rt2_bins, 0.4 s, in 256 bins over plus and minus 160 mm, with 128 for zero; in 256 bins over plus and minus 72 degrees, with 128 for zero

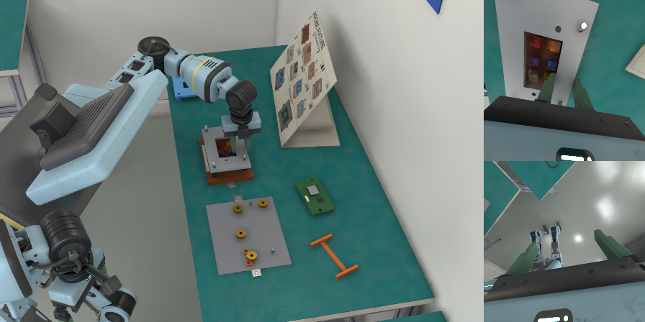R 328 -281 347, 0 0 -100, 0 -100 0, 110. L 384 517 62, -2 3 -100, 89 46 0, 33. Base. Camera 785 -789 1337, -21 68 -70, 96 29 0

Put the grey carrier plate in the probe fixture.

0 128 128 128 128 128 128 0 128 128 121 128 128 128 255 128 128 128
